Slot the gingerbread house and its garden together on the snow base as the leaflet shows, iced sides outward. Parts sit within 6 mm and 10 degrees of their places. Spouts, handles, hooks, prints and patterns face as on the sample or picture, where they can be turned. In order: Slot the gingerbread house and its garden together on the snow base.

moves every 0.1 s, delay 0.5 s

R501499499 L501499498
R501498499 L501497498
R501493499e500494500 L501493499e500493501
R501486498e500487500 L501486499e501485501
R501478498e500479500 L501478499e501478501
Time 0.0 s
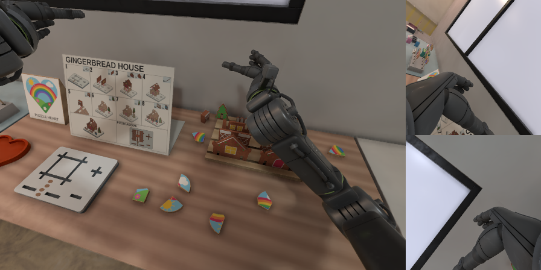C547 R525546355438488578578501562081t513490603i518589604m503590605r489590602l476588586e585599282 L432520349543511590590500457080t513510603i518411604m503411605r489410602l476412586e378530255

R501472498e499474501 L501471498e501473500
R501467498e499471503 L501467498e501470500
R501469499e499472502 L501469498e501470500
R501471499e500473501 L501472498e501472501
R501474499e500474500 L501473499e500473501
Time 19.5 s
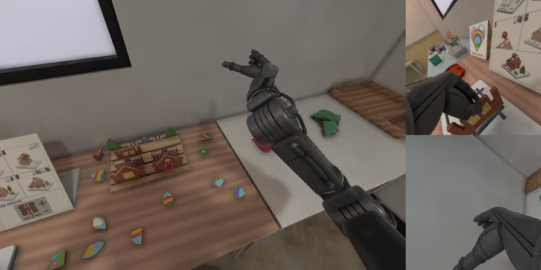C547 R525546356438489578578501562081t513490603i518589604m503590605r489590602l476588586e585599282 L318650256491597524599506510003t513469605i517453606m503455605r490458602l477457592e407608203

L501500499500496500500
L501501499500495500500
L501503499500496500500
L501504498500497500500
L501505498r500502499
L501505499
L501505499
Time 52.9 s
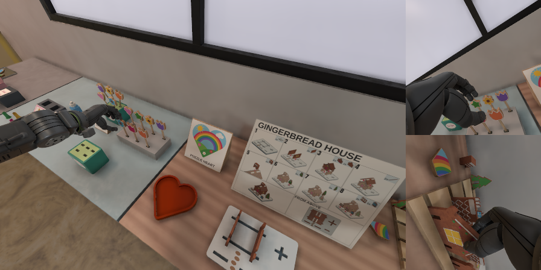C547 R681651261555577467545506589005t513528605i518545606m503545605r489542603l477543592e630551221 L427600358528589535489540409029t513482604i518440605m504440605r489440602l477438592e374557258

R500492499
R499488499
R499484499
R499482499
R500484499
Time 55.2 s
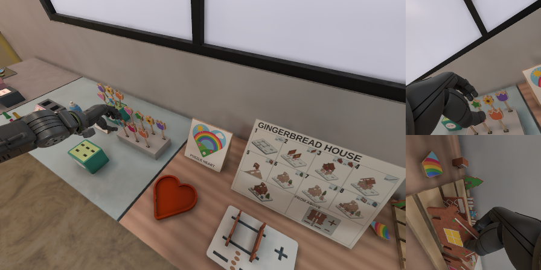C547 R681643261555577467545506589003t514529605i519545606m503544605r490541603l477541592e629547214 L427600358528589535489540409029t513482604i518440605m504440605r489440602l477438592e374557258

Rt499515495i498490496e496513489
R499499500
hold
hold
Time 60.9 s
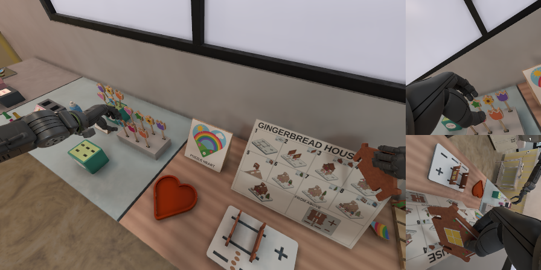C547 R604585307514571569406531488003t513529605i518545606m503544605r490541603l477541592e627544208 L427600358528589536489540409029t513482604i518440605m504440605r489440602l477438592e375556258

R454507501497481503500
R454509498496480503500
R453510493496480503500
R453511489496480503500
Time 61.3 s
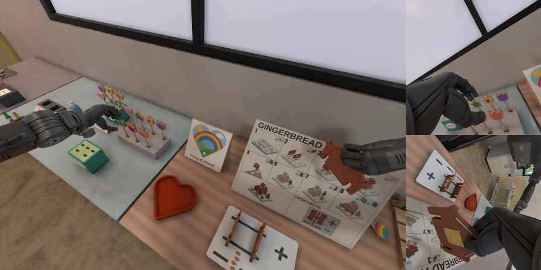C547 R588587310495573568410526465003t513529605i518545606m503544605r490541603l477541592e630549220 L427600358528589535489540409029t513482604i518440605m504440605r489440602l477438592e375556258

R455513486496481503500
R458515484495481503500
R463518483495480503500
R468521483495480503500e490514529
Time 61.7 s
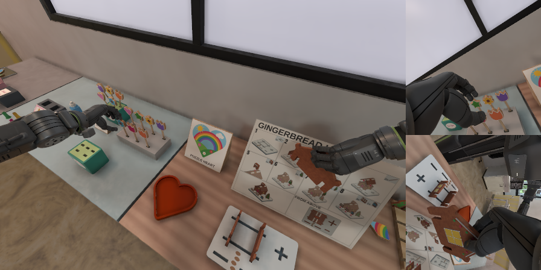C547 R571589311477575562420522445003t513529605i518545606m503544605r490541603l477541592e630555232 L427600358528589535489540409029t513482604i518440605m504440605r489440602l477438592e375556258

R474526483495482502500e491515523
R480530484496484501500e491515519
R486539484497487501500
R490545485498491501500
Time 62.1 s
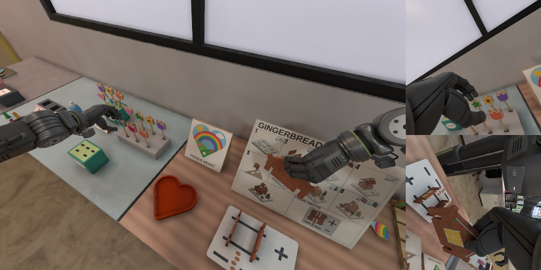C547 R555594307461577551434516426003t513529605i518545606m503544605r490541603l477541592e629561244 L427600358528589535489540409029t513482604i518440605m504440605r489440602l477438592e375556258

R494550487498495501500
R497551490499498500500t500515495i499489496
R499544493
R500536495
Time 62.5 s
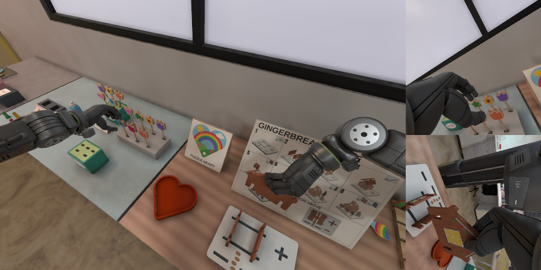C547 R545603301450578537452510413003t513529605i518545606m503544605r490541603l477541592e626567252 L427600358528589536489540409029t513482604i518440605m504440605r489440602l477438592e375556257

R501523496
R500513497
R500505498
R500501499
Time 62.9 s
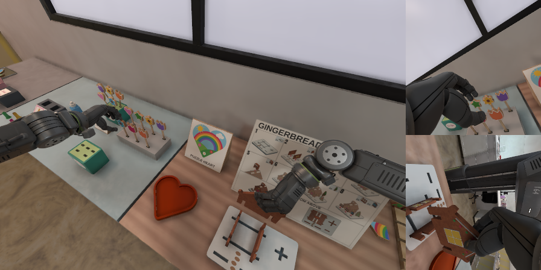C547 R542619297446579530459507409003t513529605i518545606m503544605r490541603l477541592e624573253 L427601358528589535489540409029t513482604i518440605m504440605r489440602l477438592e375556258

hold
hold
hold
R501502498500499500500
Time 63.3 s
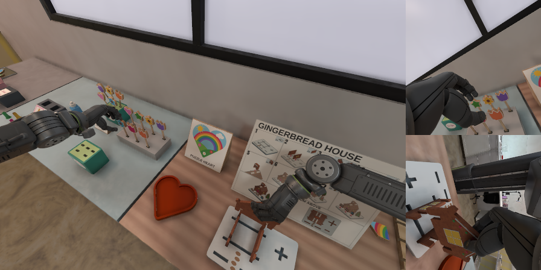C547 R542629296446579530459507409003t513528605i518544606m503544605r490541603l477541592e623577253 L427601358528589535489540409029t513482604i518440605m504440605r489440602l477438592e375556258

R501505498
R501511498
R501516498500499500500e497504504
R501522498
R501524498
R500520499
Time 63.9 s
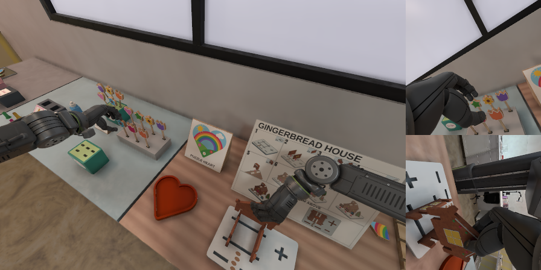C547 R542630296446579530459507409003t513528605i518544606m503544605r490541603l477541592e622577253 L427601358529589535489540409029t513482604i518440605m504440605r489440602l477438592e375556258

R500515499
hold
R501503499
hold
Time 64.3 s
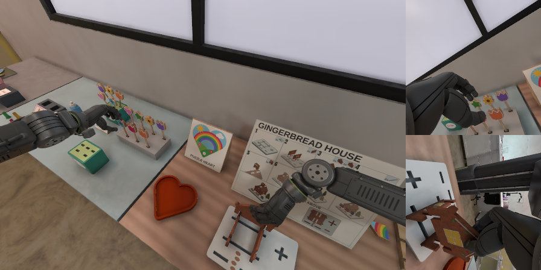C547 R542635296446579529461507408003t513528605i518544606m503544605r490541603l477541592e622579254 L427600358529589535489540409029t513482604i518440605m504440605r489440602l477438592e375556258

hold
hold
hold
hold
